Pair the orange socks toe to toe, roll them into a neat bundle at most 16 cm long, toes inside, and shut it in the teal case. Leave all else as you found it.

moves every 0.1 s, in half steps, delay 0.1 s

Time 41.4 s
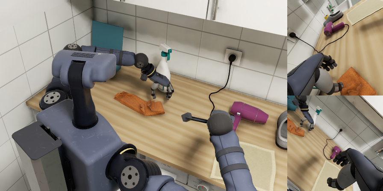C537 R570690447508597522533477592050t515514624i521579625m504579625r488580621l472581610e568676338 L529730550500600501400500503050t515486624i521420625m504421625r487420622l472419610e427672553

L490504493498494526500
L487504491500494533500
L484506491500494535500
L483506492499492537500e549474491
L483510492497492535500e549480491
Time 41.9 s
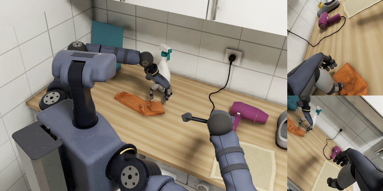C537 R570690446508597522533477591050t515514624i521579625m504579625r488580621l472581610e568676338 L525731549475597499403475498050t515486624i521420625m504421625r487420622l472419610e436667551

L481518494498494528500e531488493
L476526494499496518500
L466524493
L457518493
L456510495
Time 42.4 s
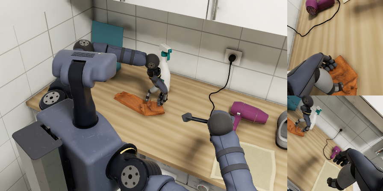C537 R570691446508597522533477592050t515514624i521579625m504579625r488580621l472581610e568676338 L518736547458591497409458494050t515486624i521420625m504421625r487420622l472419610e437666551

L456504495
L457502496
L457502496
L459502497
L460496499
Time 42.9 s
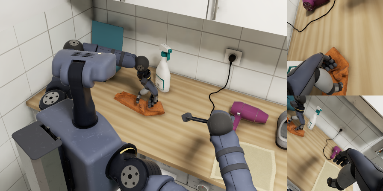C537 R570690446508597522533477592050t515514624i521579625m504579625r488580621l472581610e568676338 L506737546459591497409459494050t515486624i521420625m504421625r487420622l472419610e425667552

L473474500
L489454500e486480495
L516452501500502492500e496482496
L538462503501506482500e501492499
L560482506502508472500e507504501
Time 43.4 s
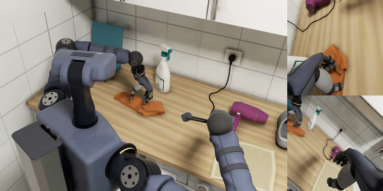C537 R570690446508597522533477591050t515514624i521579625m504579625r488580621l472581610e568676338 L504729546463593497407463495050t515486624i521420625m504421625r487420622l472419610e421664552

L573500510500508465500
L577508511500508462500
L575510510501506463500
L564508507502506469500
L547506505500504476500
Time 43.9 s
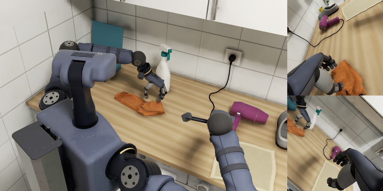C537 R570690447508597522533477592050t515514624i521579625m504579625r488580621l472581610e568676338 L524729548492600499400492502050t515486624i521420625m504421625r487420622l472419610e425670553

L526504502501502487500
hold
L500500500
hold
L497504500
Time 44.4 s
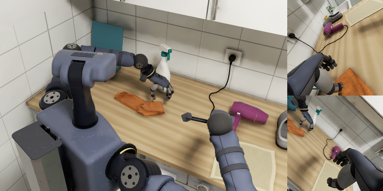C537 R570690446508597522533477592050t515514624i521579625m504579625r488580621l472581610e568676338 L529730549500600500400500504050t515486624i521420625m504421625r487420622l472419610e426671553

L497522497499502507500
L496542496501502514500e521504501
L495554493501504517500e530504500
L495556493501504517500e530508500
L496546496499502513500e524512500
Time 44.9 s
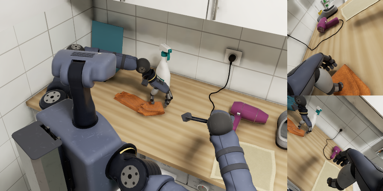C537 R570690447508597522533477592050t515514624i521579625m504579625r488580621l472581610e568676338 L527740547489599500401489506050t515486624i521420625m504421625r487420622l472419610e431673553

L499532499500500506500e514506499
L497516500e503502500
Le500500500
hold
Lt500495500i500504500m500504500r500504500l500502500
Lt500494500r500505500l500503500
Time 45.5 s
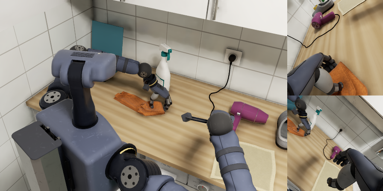C537 R570690446508597522533477591050t515514624i521579625m504579625r488580621l472581610e568676338 L527744547487599500401487506050t515485624i521420625m504421625r487421622l472419610e433674553

Li500505500m500505500r500505500l500503500
Lt500495500i500504500m500505500r500505500l500503500
Li500504500r500505500l500503500
Lt500496500i500504500m500504500r500505500l500503500
Lt500496500i500504500m500504500r500505500l500504500
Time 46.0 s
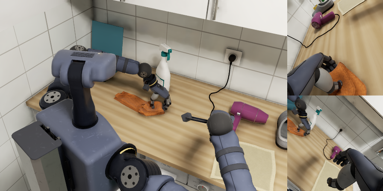C537 R570690446508597522533477592050t515514624i521579625m504579625r488580621l472581610e568676338 L527744547486599500401486506038t515480624i521426625m504428625r487429622l472423610e433674553

Lt500495500i500504500m500504500r500505500
Lt500495500i500504500m500504500r500505500l500504500
Lt500494499i500504500m500504500r500505500l500504500
Lt500494499i500504500m500504500r500505500l500504500
Li500504500m500504500r500505500l500505500
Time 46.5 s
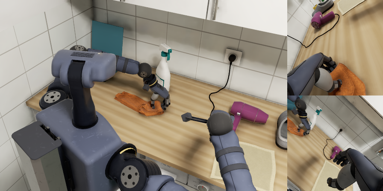C537 R570690446508597522533477591050t515514624i521579625m504579625r488580621l472581610e568676338 L527744547486599500401486506028t515476624i521432625m504434625r487436622l472429610e433674553

Lt500495500i500504500m500505500r500505500l500505500
Li500504500m500505500r500505500l500506500
Lt500495500i500504500m500505500r500505500l500506500
Lt501494500i500504500m500505500r500505500l500506500
Lt501493500i500504500m500505500r500505500l501506500
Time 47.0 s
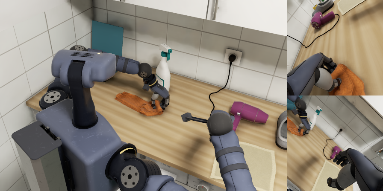C537 R570690446508597522533477591050t515514624i521579625m504579625r488580621l472581610e568676338 L527744547486599500401486506019t514473625i521438625m504441625r487444622l472438610e433674553

Lt501493500i500505500m500505500r500506500l501506500
Lt501497499i500505500m500505500r500506500l500506500
Li500505500m500506500r500505500l500506499
Li500506500m500506500l500506499
Li500506499m500506499l500505500
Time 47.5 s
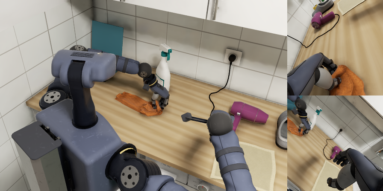C537 R570690446508597522533477591050t515514624i521579625m504579625r488580621l472581610e568676338 L527744547486599500401486506012t515472625i521443626m504448626r487452622l472447609e433674553

Li500507499m500505499
Li500507499
Li500506499
Lt501488498i500505498m500504498
Lt503472492i499512495m501508496
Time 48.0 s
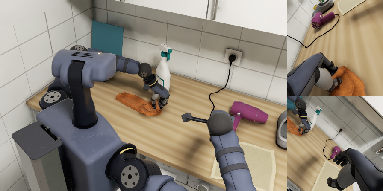C537 R570690446508597522533477591050t515514624i521579625m504579625r488580621l472581610e568676338 L527744547486599500401486506009t514473625i521449626m504451626r487453622l472451610e433674553

Lt505460483i498519490m501512493
L499500501t506458480i497521489m501513492
L493480502500506492500
L482460502499510483500i498522489
L469442504498516476500t506460480i497522489
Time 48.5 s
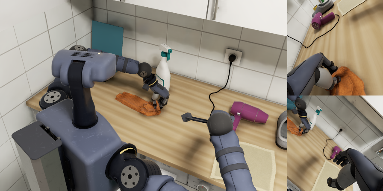C537 R570691447508597522533477592050t515514624i521579625m504579625r488580621l472581610e568676338 L526742547490600501401490509003t514468624i522449625m505450627r487453622l472451610e428674553

L456438506496520472500t506460480i497523489
L448450509493524472500t506460480
L442470512492526473500
L440486515492528473500t505459480i497524488
L440494518492528473500
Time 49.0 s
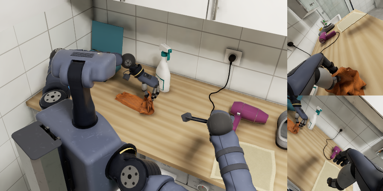C537 R570690446508597522533477592050t515514624i521579625m504579625r488580621l472581610e568676338 L515730549514599495405515529003t515467624i521449626m505450627r487453622l472451610e406681551

L448504520489526474500
L458514521488526475500t505460480
L466524523485526475500
L468528525485526475500
L468532525483526474500
